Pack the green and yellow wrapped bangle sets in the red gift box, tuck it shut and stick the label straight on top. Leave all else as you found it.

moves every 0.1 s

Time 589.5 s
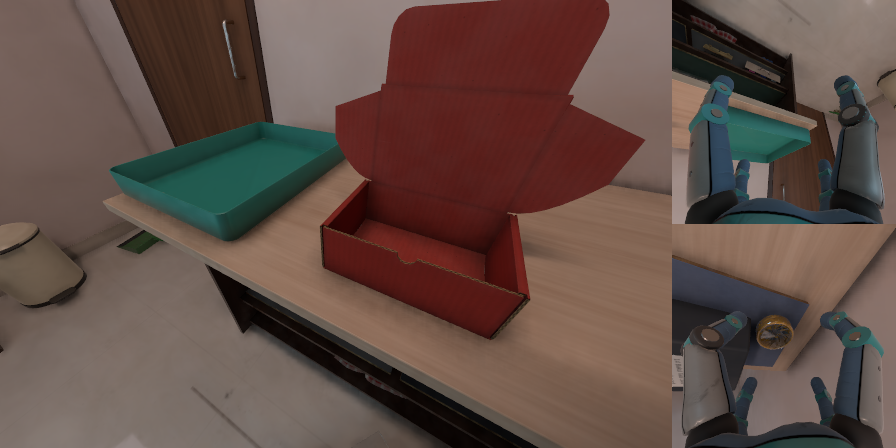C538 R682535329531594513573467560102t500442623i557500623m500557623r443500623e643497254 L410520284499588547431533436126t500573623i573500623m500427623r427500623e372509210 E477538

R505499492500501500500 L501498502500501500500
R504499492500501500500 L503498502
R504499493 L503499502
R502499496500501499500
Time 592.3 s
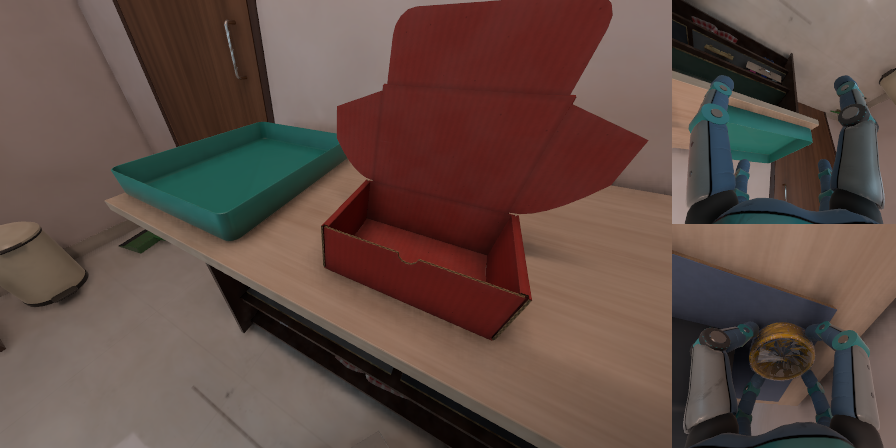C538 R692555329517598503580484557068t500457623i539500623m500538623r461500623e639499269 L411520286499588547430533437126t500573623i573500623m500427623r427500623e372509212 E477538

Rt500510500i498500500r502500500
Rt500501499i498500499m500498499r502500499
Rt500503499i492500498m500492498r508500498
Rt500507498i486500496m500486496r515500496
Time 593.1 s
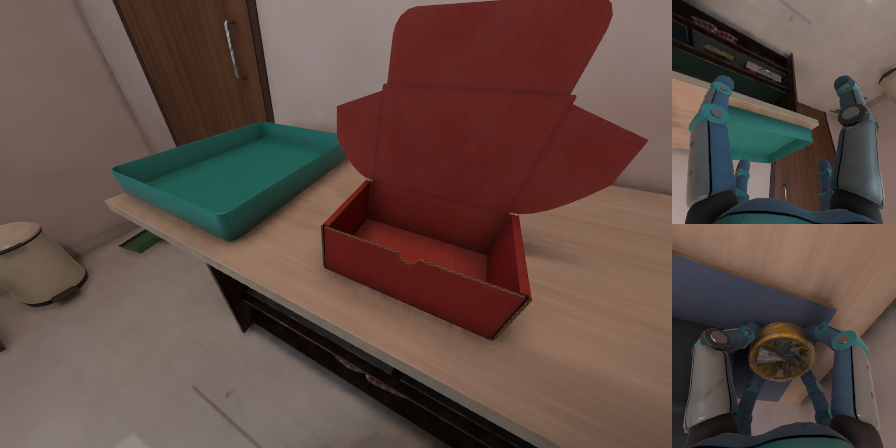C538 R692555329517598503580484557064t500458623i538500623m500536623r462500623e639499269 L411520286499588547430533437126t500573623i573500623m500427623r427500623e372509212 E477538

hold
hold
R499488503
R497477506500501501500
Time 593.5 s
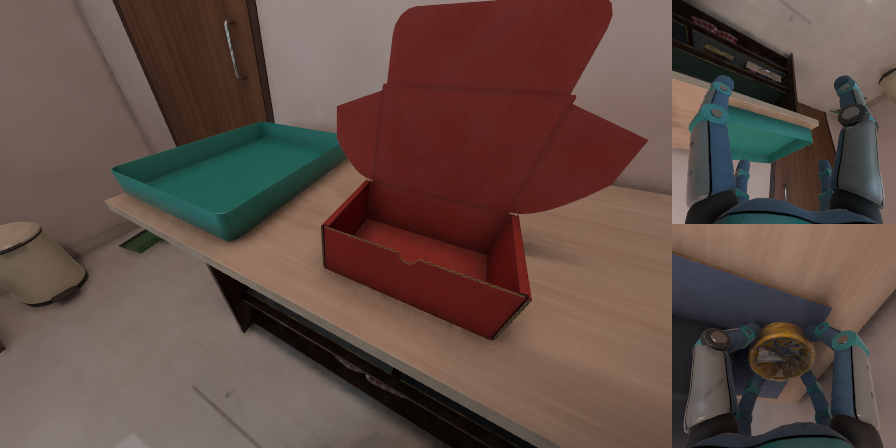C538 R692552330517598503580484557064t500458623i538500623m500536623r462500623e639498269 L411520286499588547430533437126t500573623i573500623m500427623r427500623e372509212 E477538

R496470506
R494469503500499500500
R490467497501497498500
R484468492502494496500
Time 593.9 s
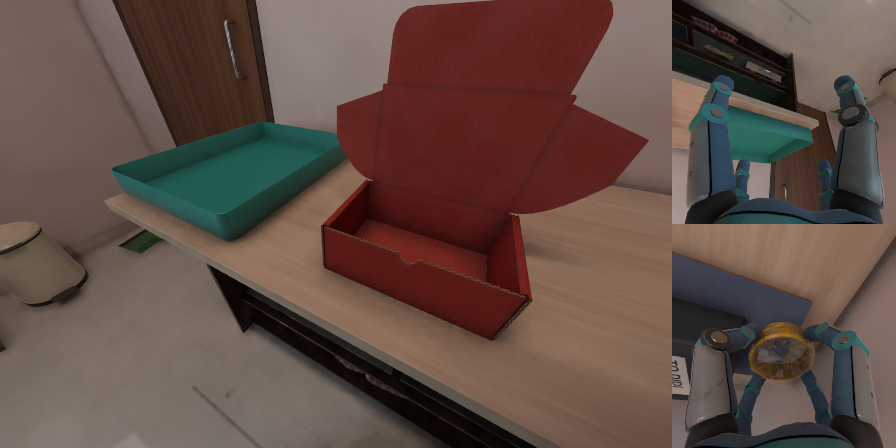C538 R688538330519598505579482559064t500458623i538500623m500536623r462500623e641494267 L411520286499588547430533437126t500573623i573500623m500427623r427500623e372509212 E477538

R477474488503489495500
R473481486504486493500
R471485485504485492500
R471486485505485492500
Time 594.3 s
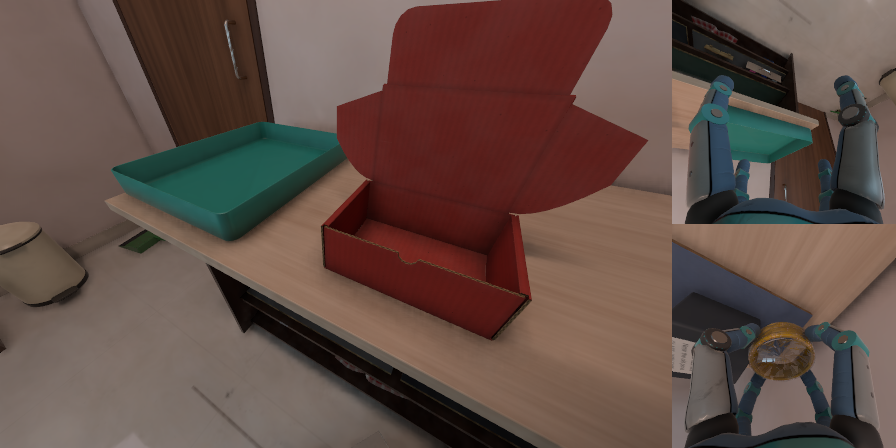C538 R676530325527595515562471573064t500458623i538500623m500536623r462500623e643496251 L411520286499588547430533437126t500573623i573500623m500427623r427500623e372509212 E477538

R471487485505485492500
R471487485504485492500
R471487486504484492500
R472487486504485492500e496500470
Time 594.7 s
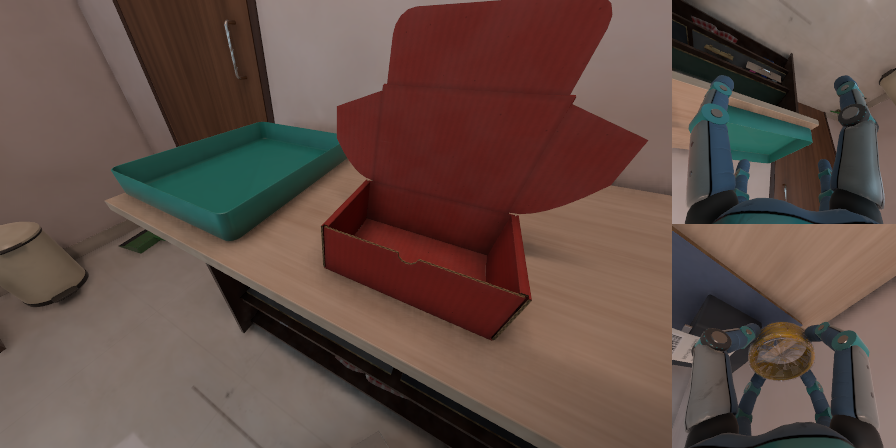C538 R664525319534590529540459582064t500458623i538500623m500536623r462500623e642498236 L411520286499588547430533437126t500573623i573500623m500427623r427500623e372508212 E477538

R477489488503488494500
R484492492502491496500
R492496496502495498500
hold
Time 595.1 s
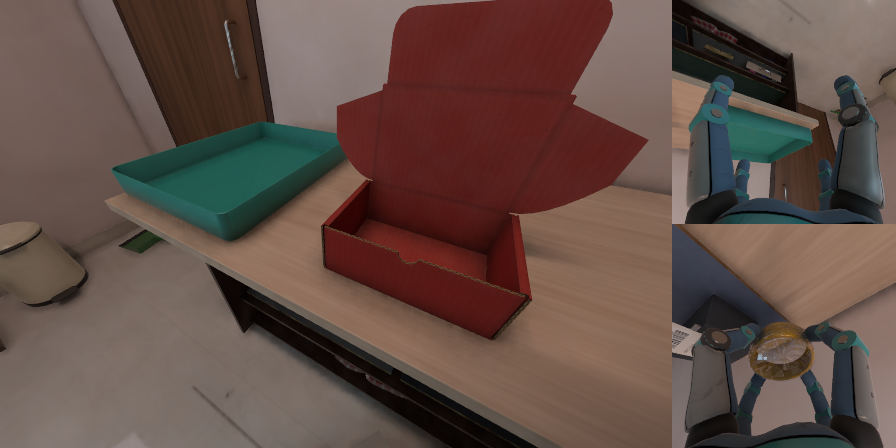C538 R658522316535587536528454584064t500458623i538500623m500536623r462500623e640498228 L411520286499588547430533437126t500573623i573500623m500427623r427500623e372508212 E477538

R500499500500500500500
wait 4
R501499500
hold
hold
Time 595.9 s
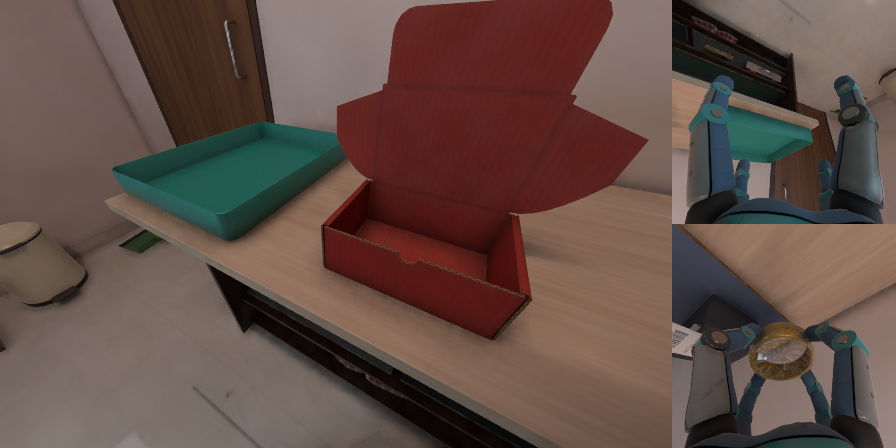C538 R658523316535587535528454584064t500458623i538500623m500536623r462500623e640498228 L411520286499588547430533437126t500573623i573500623m500427623r427500623e372508212 E477538

hold
R499499501
B500500499
R499498501 L501499501 B500500497
R499498502 L502499502 B500500495
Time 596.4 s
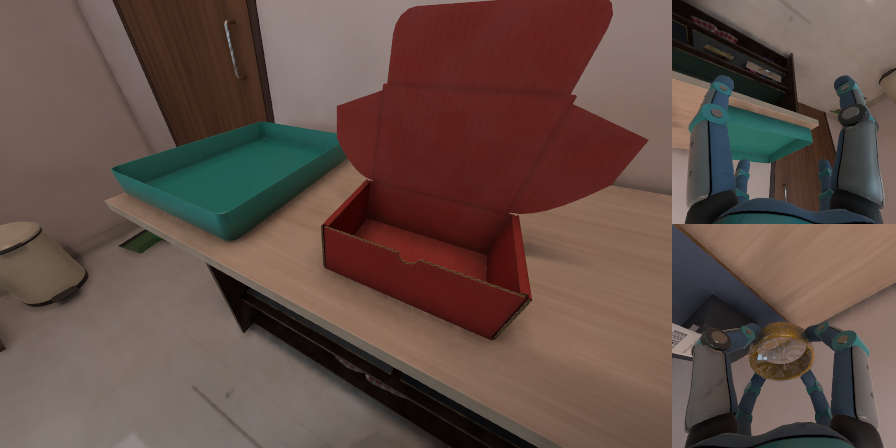C538 R658523317535587535528454584064t500458623i538500623m500536623r462500623e640498229 L411520286499588547430533437126t500573623i573500623m500427623r427500623e372509212 E477538

R499499502 L502499502500501500500 B500500492
R499499502500499500500 L502499502 B500500490
R498499502 L503498501500501500500 B500500490
R496499505500499500500 L503498502500501500500 B500499489
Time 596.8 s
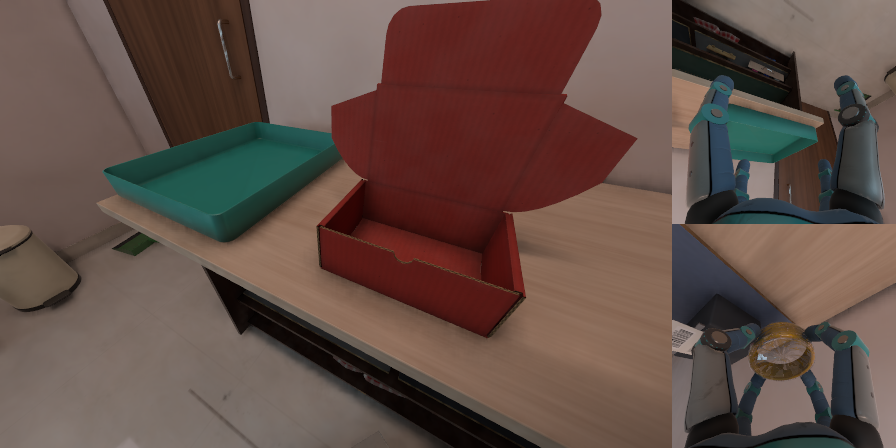C538 R657523318535587535527454585064t500458623i538500623m500536623r462500623e641498230 L412520287500588547429533437126t500573623i573500623m500427623r427500623e372509213 E477538

R495499508500498500500 L502499502 B500499488
R494499509500498500500 L502499501 B500498486
R493499510500498500500 L503499501 B500498485
R493499512500497500500 L503498501500501500500 B500498484
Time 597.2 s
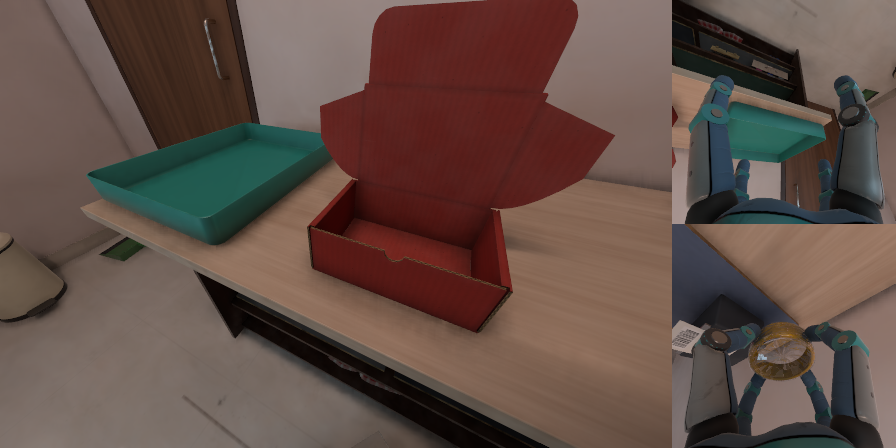C538 R655523322534587536525454586064t500458623i538500623m500536623r462500623e642498234 L413520288500588547429533438126t500573623i573500623m500427623r427500623e373509215 E477538

R492499514500497500500 L502498501 B500497483
R490498514501497500500 L502499501 B500497482
R489499514500497500500 L502499502 B500496481
R488499516500497500500 L503499502500501500500 B500496480
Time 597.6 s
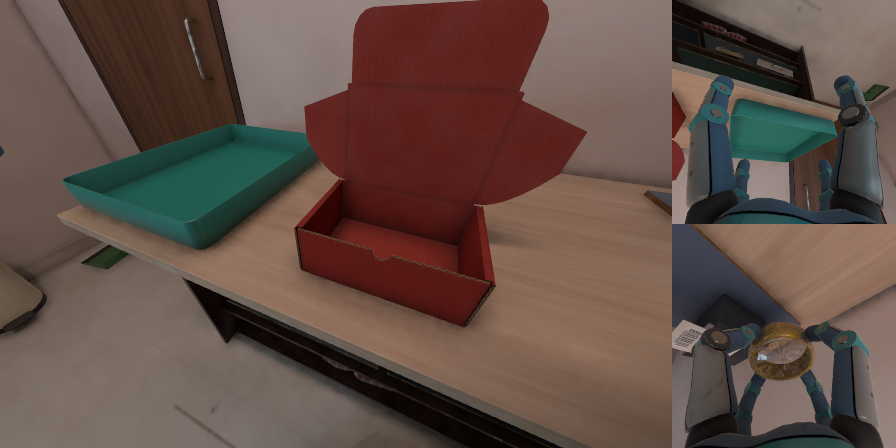C538 R650523329533587538521454587064t500458623i538500623m500536623r462500623e643498240 L414520289501589546428533438126t500573623i573500623m500427623r427500623e373509216 E477538

R487499517500497501500 L503499502 B500495479
R486498518500496501500 L503499501 B500494478
R485499518500496500500 L502499501 B500494478
R484499519500496500500 L502499501 B500493477
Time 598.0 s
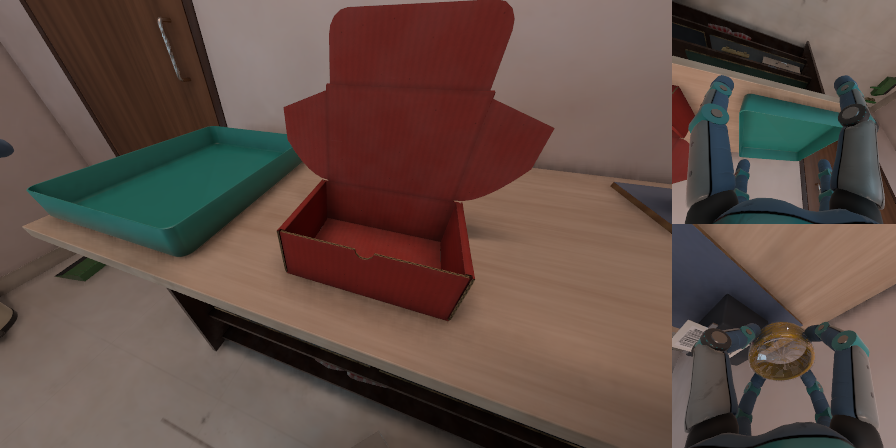C538 R644523337530587539516455588064t500458623i538500623m500536623r462500623e643497248 L415520290501589546428533439126t500573623i573500623m500427623r427500623e373509217 E477538

R483499520500496500500 L502499501 B500493476
R482499521500495500500 L502499502 B500492476
R482499521501495500500 L501499502500501500500 B500491476
R481499520500495500500 L501498501 B500491476
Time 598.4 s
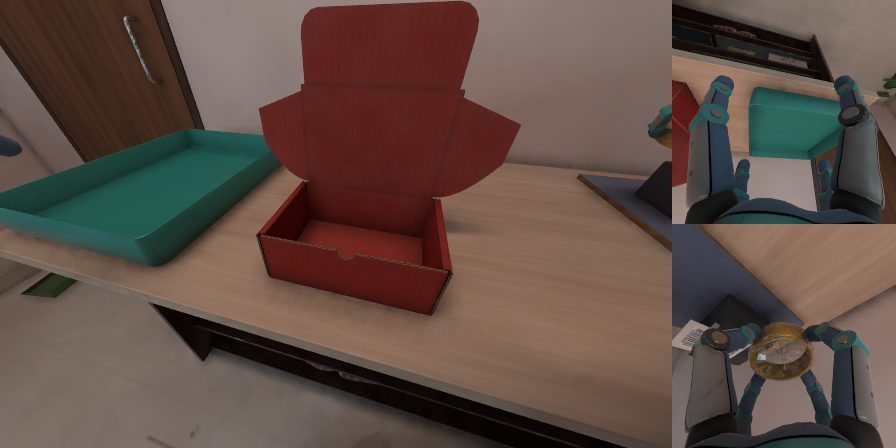C538 R636523346528587542510454588064t500458623i538500623m500536623r462500623e643496257 L416520290501589546428533439126t500573623i573500623m500427623r427500623e374509218 E477538

R479498520500495500500 L502498500 B500490476
R478499521500495500500 B499489476
R478499521500495500500 L502499501 B499489475
R479498520500495501500 L502499501 B499488473
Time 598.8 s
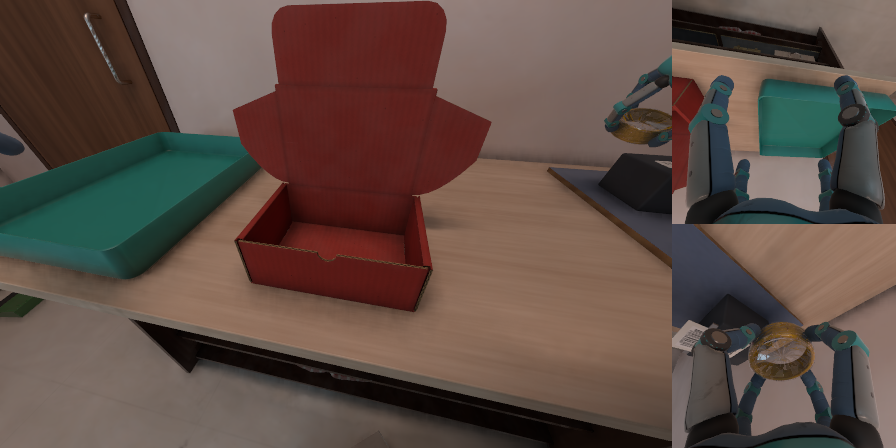C538 R627523355525587543503455589064t500458623i538500623m500536623r462500623e641494267 L416520291502589546427533440126t500573623i573500623m500427623r427500623e374509219 E477538

R479499519500495501500 L502499501 B499487475
R476499520500495500500 B499486476
R475499520500495500500 L501499500 B499485476
R476499519500495500500 L502499499 B499484477
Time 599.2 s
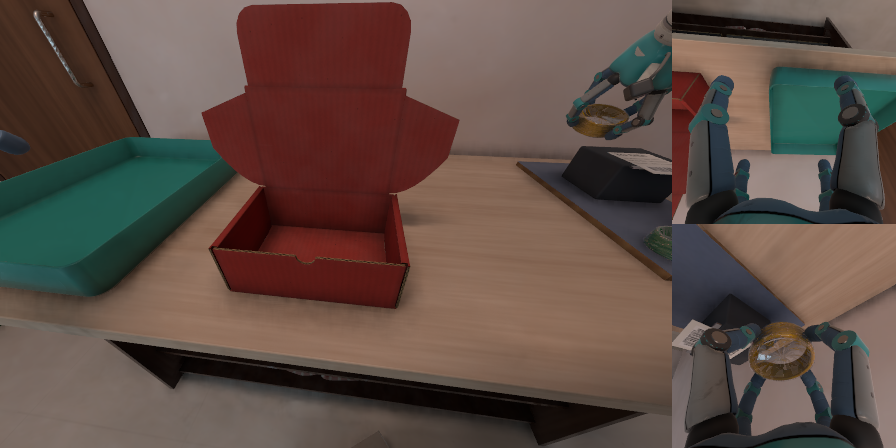C538 R617523364521587545497455589064t500458623i538500623m500536623r462500623e638492277 L417520291502589546427533440126t500573623i573500623m500427623r427500623e374509220 E477538

R476499518500495500500 B498484477
R476498517501495500500 L501499499 B498483478
R477497516501495500500 L502499500 B498482476
R479498514500495501500 L503498501 B498481477
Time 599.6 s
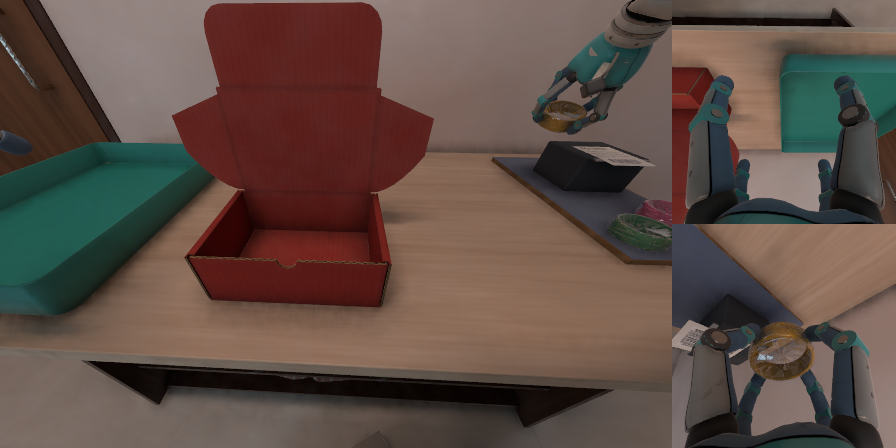C538 R607523372518587547491454588064t500458623i538500623m500536623r462500623e634492287 L418520291502589546427533440126t500573623i573500623m500427623r427500623e375509220 E477538

R477499515500495501500 L501499501500499500500 B498480479
R477499514500495500500 L501499499 B498480479
R477498514500495500500 L501499498 B497479481
R478498513500496500500 L501498498 B497478481
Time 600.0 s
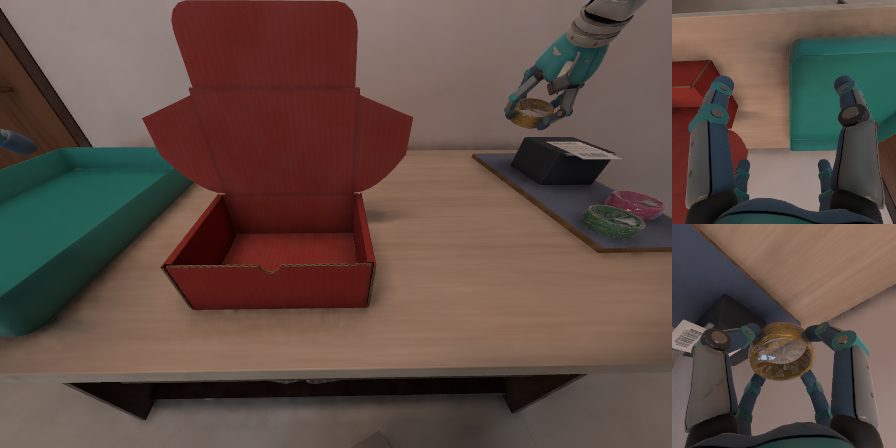C538 R596523378514587547484455588064t500458623i538500623m500536623r462500623e628493294 L418520291501589546428533439126t500573623i573500623m500427623r427500623e375509220 E477538

R481498510501497500500 L502498498 B497477479
R482499509501496500500e490500512 B497476482
R480499510500496500500e489499513 B497475484
R481497509500496500500 L501498498501499500500 B497475484
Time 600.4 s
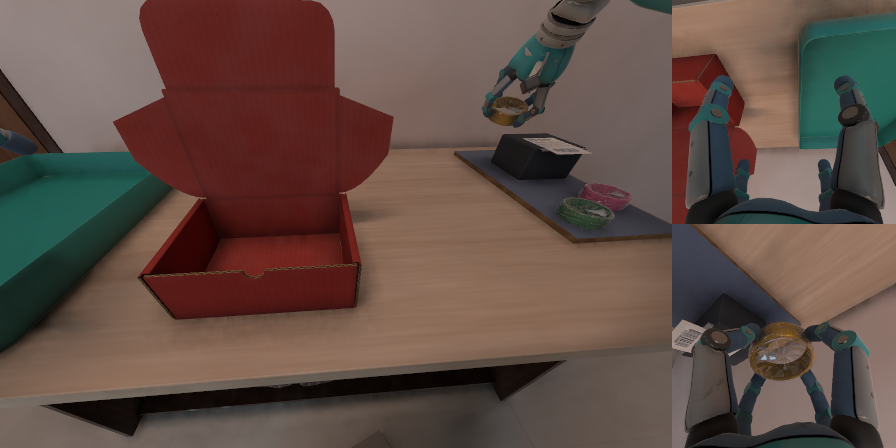C538 R588523383512587549479454587064t500458623i538500623m500536623r462500623e623494301 L418520291501589546428533439126t500573623i573500623m500427623r427500623e375509220 E477538

R482498508500496500500 L501498497 B497474487
R483499507500497501500 B497473487
R485498507500497501500 L500499498 B497473489
R486498506500497500500 L500499498500499500500 B497472490
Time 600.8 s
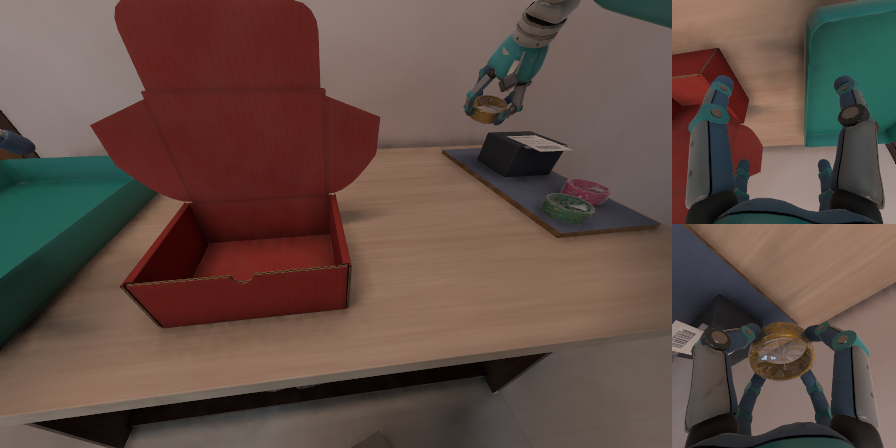C538 R580523387509587549475455586064t500458623i538500623m500536623r462500623e618495305 L419520290501588547428533439126t500573623i573500623m500427623r427500623e375509220 E477538

R487498505 B496471491
R489498504501498500500 L500498498 B496471492
R491498503 B496471491
R494499503500499500500 L501499499 B496470493
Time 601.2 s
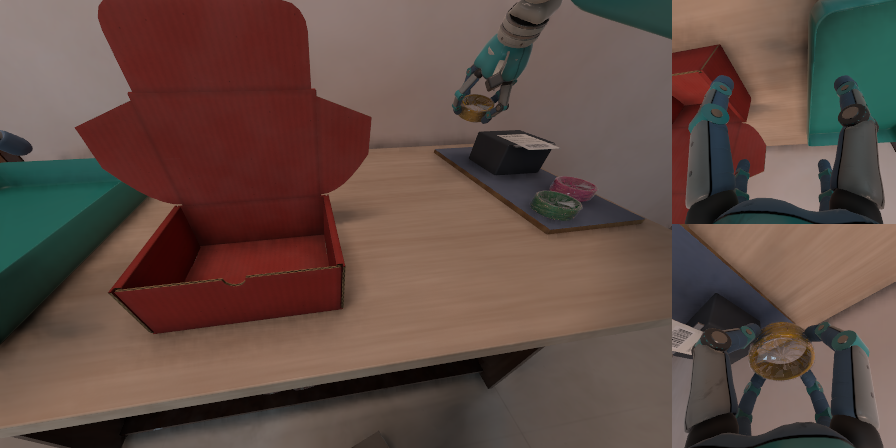C538 R575523389508587549472454585064t500458623i538500623m500536623r462500623e614496308 L418520290500588547429533438126t500573623i573500623m500427623r427500623e375509220 E477538

R493498503500498500500t500509498i485501497m501486497r515501497 L500499497500499500500 B496470496
R494498501 B496470496
R495499501 L499498497500499500500
R496498501 L499498497
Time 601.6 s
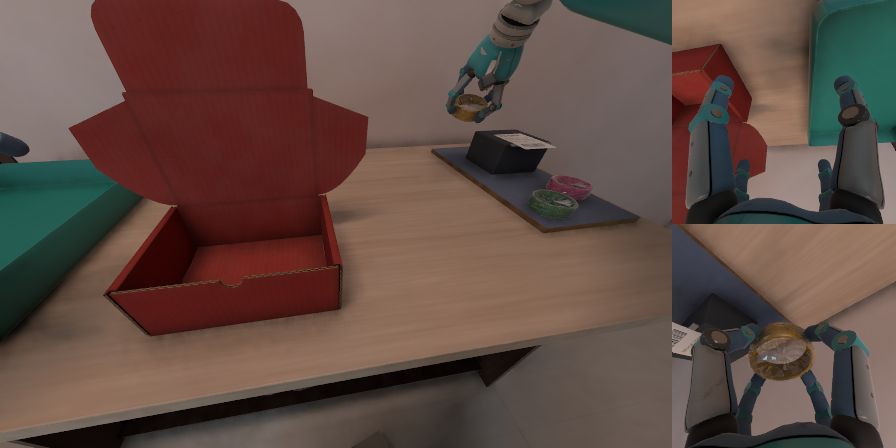C538 R572523391507587549471454584064t500459623i538500623m500536623r462500623e612496310 L418520289500588547430533437126t500573623i573500623m500427623r427500623e375510220 E477538

R497498501500499500500 L499499498
hold
R500499500i485501497m501486497r515501497 L500499499
Ri485501497m501486497r515501497
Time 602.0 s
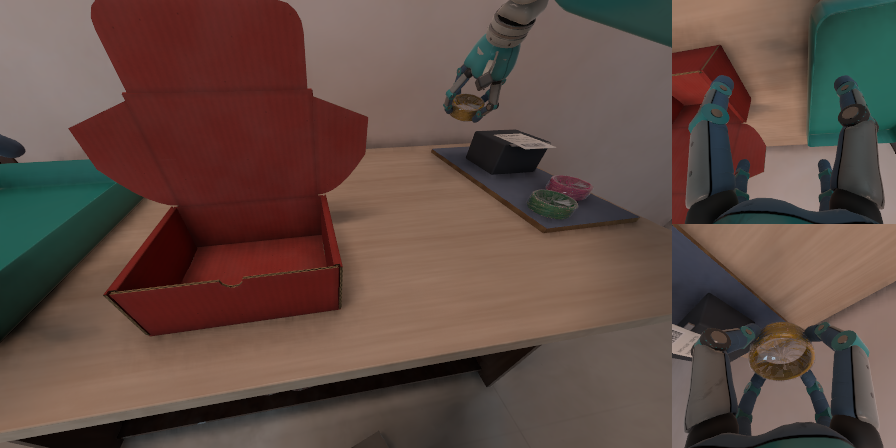C538 R571523391506587549470454584064t500459623i538500623m500536623r462500623e611496310 L418520289500588547430533437126t500573623i573500623m500427623r427500623e375510219 E477538

Ri485501497m501486497r515501497
R500498499i485501497m501486497r515501497
Ri485501497m501486497r515501497
Ri485501497m501486497r515501497
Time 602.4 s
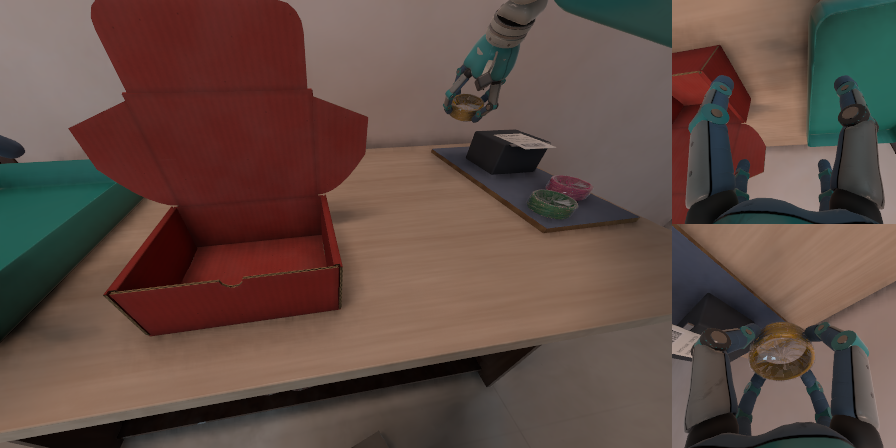C538 R571523391506587549470454584064t500459623i538500623m500536623r462500623e611496310 L418520289500588547430533437126t500573623i573500623m500427623r427500623e375510219 E477538

Ri485501497m501486497r515501498 B500500500
R500499499i485501497m501486497r515501498 L500498499
Ri485501497m501486497r515501497 L499497500e498494499
R504499497i485501497m501486497r515501497e502497497 L502492500e497489501
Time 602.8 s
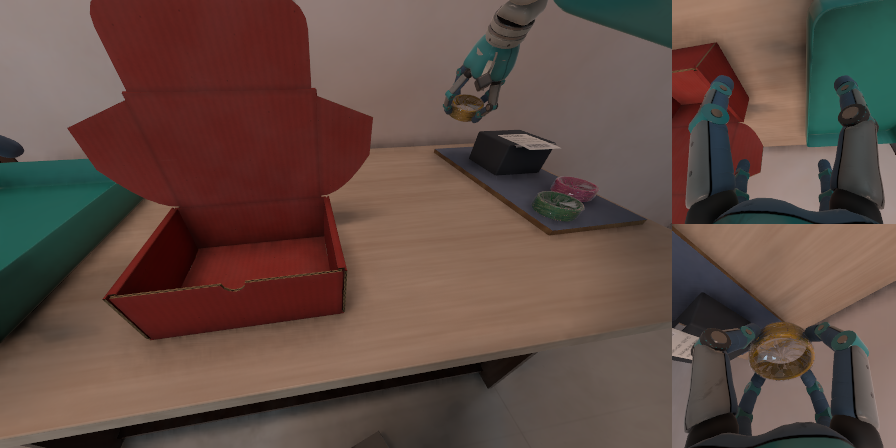C538 R571524391507587549470455584064t500459623i538500623m500536623r462500623e612496309 L418520289500589546430533437126t500573623i573500623m500427623r427500623e375509218 E477538

Ri485502497m501486497r515502497e502495497 L503489498e497486500
R500499500i485502497m501486497r515502497e499494498 L500489499e497485498
Ri485502497m501486497r515502497e497493498 L499488500e497483497
R499499500i485502497m501486497r515502497e498492497 L500485499e498481498
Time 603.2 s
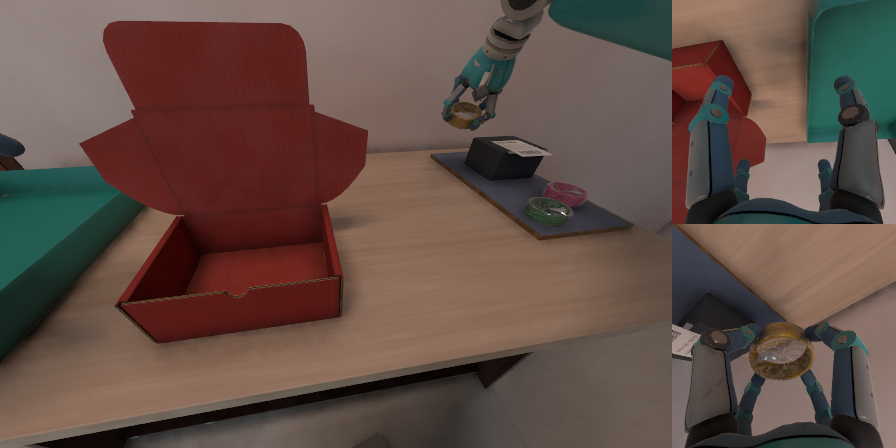C538 R572528391506587549470454584064t500459623i538500623m500536623r462500623e612498309 L418520289500588547430533437126t500573623i573500623m500427623r427500623e373507218 E477538

R499500498i485502497m501486497r515502497e498491497 L500482498e497479497
R499500499i485502497m501486497r515502497e498490496 L500480498e497477498
Ri485502497m501486497r515502497e498489496 L500480499e498476498
Ri485502497m501486497r515502497e498489496 L500479500e498476498
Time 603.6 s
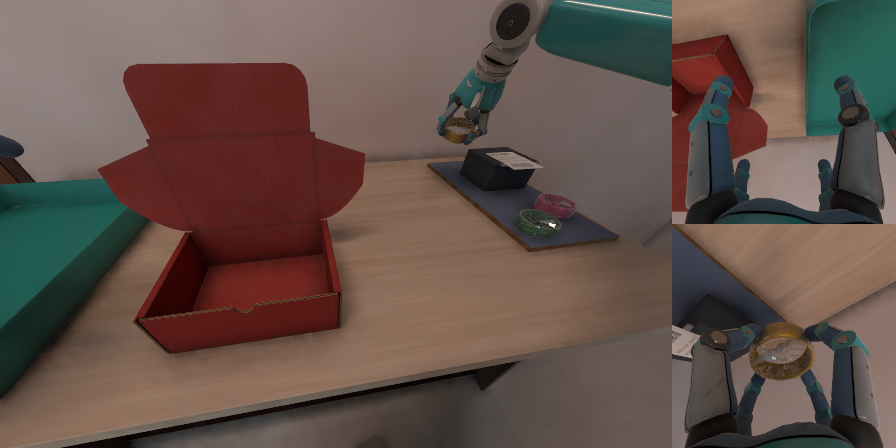C538 R571536391506587550470454584064t500459623i538500623m500536623r462500623e611502308 L418520289500588547430533437126t500573623i573500623m500427623r427500623e372505218 E477538

Ri485502497m501486497r515502497e498489496 L500478499e498475499
Ri485502497m501486497r515502497e498489496 L500477499e498475500
Ri485502497m501486497r515502497e497489496 L500477499e498476500
R500498500i485502497m501486497r515502497e497489496 L500477499e498476500
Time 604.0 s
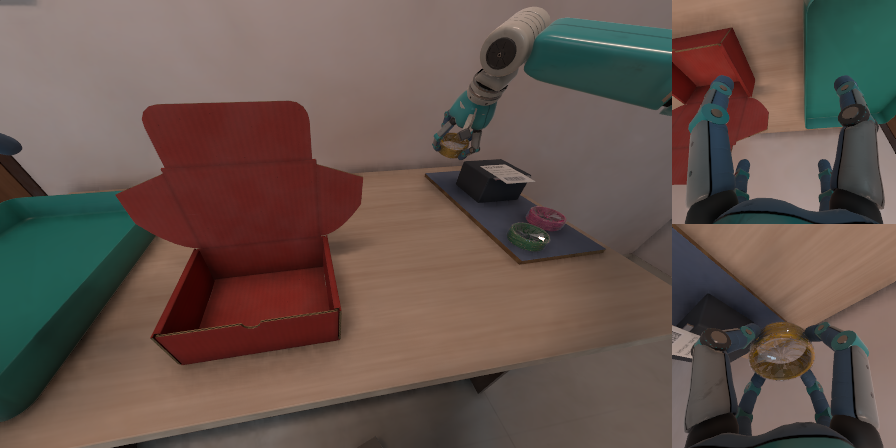C538 R571545391507587549470454584064t500459623i538500623m500536623r462500623e609505306 L418519289500588547430533437126t500573623i573500623m500427623r427500623e371503218 E477538

Ri485502497m501486497r515502497e497488497 L501478499e498476500
Ri485502497m501486497r515502497e497488497 L501479499e498476500
Ri485502497m501486497r515502497e497489497 L500479500e499477499
Ri485502497m501486497r515502497e496488497 L500480500e499478499
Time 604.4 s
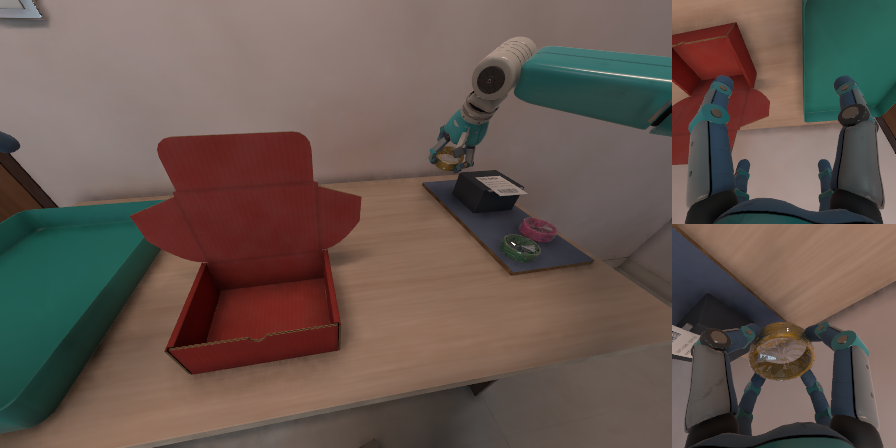C538 R571553392507587549470454584064t500459623i538500623m500536623r462500623e608509305 L418519289500588547430533437126t500573623i573500623m500427623r427500623e370501218 E477538

R500498499i485502497m501486497r515502497e496488497 L500482499e499479498
Ri485502497m501486497r515502497e496488497 L500484499e499480497
Ri485502497m501486497r515502497e497490497 L500487499e499483498
Ri485502497m501486497r515502497e497493498 L500489499e499486499
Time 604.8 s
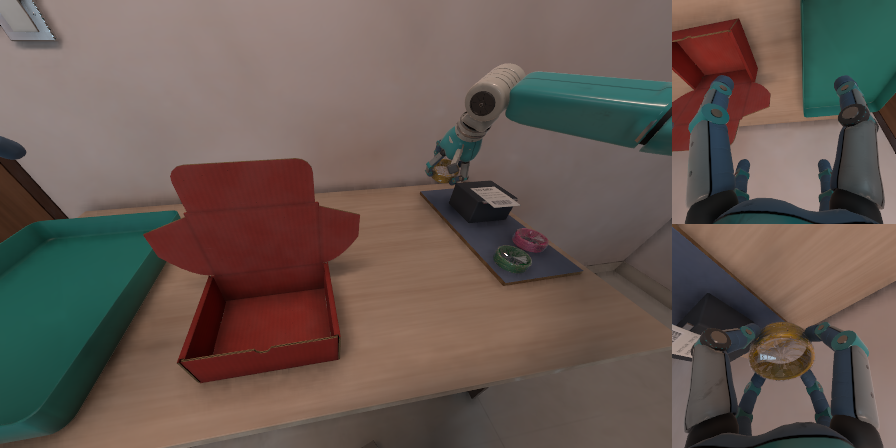C538 R571561391507587550470454584064t500459623i538500623m500536623r462500623e606512304 L418521289500588547430533437126t500573623i573500623m500427623r427500623e370500217 E477538

Rt500509499i485502497m501486497r515502497 L500491499e499489499
Ri485502497m501486497r515502497 L501492499e499491500
Ri485502497m501486497r515502497 L501495499e498493500
Ri485502497m501486497r515502497 Le499497500
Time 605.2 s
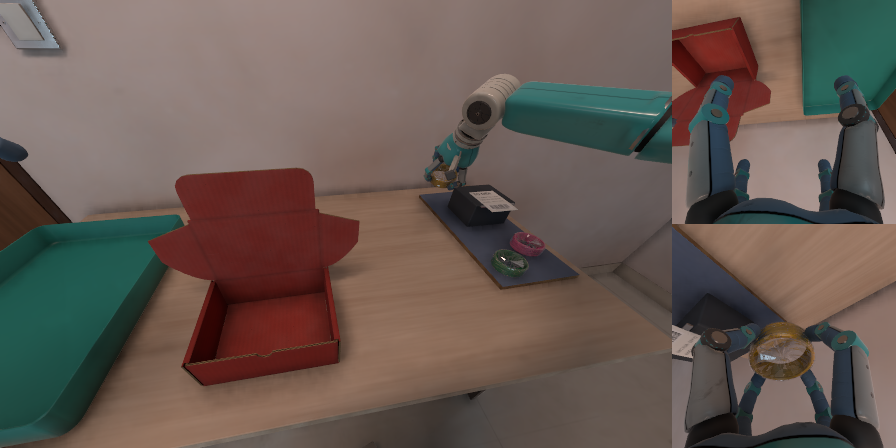C538 R571564391507587550470454584064t500459623i538500623m500536623r462500623e606513303 L418521289500588547430533437126t500573623i573500623m500427623r427500623e369499217 E477538

Ri485502497m501486496r515502496
Ri485502497m501486496r515502496
Ri485502497m501486496r515502496
Ri485502497m501486497r515502497
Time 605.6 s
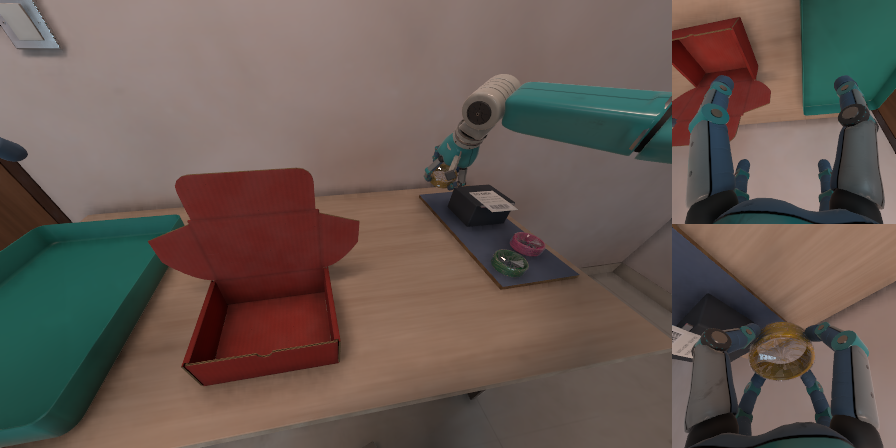C538 R571564391507587549470454584064t500458623i538500623m500536623r462500623e606513303 L418521289500588547430533437126t500573623i573500623m500427623r427500623e369499217 E477538

R497497494500499500500i485502497m501486497r515502497
R492497485501497500500i485502497m501486497r515502497
R485498473501494500500i485502497m501486497r515502497
R478498462501491501500i485502497m501486497r515502497
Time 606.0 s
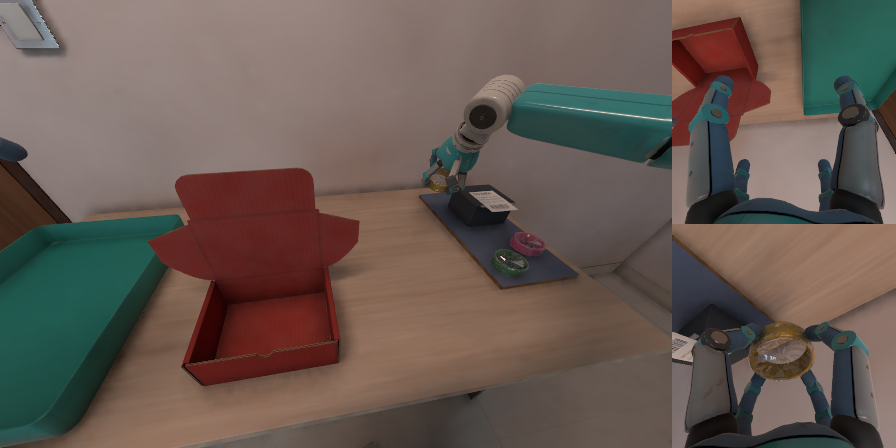C538 R566564383503586551465454581064t500458623i538500623m500536623r462500623e608514300 L418521289500588547430533437126t500573623i573500623m500427623r427500623e369499217 E477538

R473498456501489501500i485502497m501486497r515502497
R472498454502489500500i485502497m501486497r515502497
R472499455502489500500i485502497m501486497r515502497
R472499455501489500500i485502497m501486497r515502497
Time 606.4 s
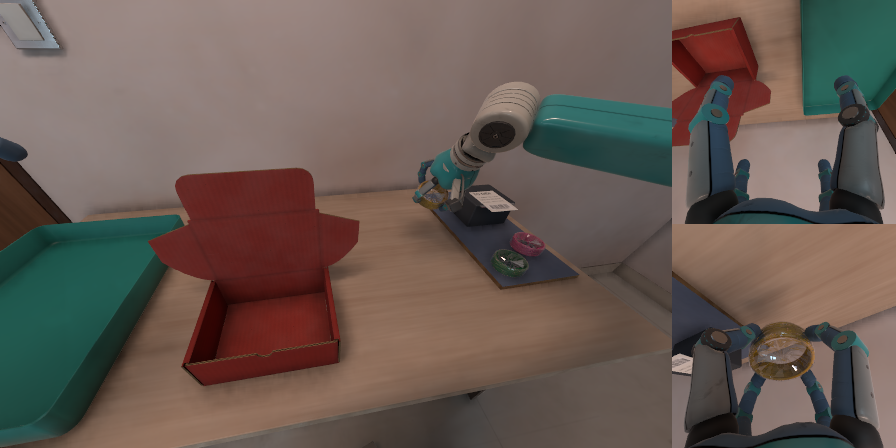C538 R553564364494585553452451573064t500458623i538500623m500536623r462500623e614518292 L418521289500588547430533437126t500573623i573500623m500427623r427500623e369499217 E477538

R472498455501489500500i485502497m501486497r515502497
R472499455501489501500i485502497m501486497r515502497
R472499455501488501500i485502497m501486497r515502497
R473500455501488500500i485502497m501486497r515502497
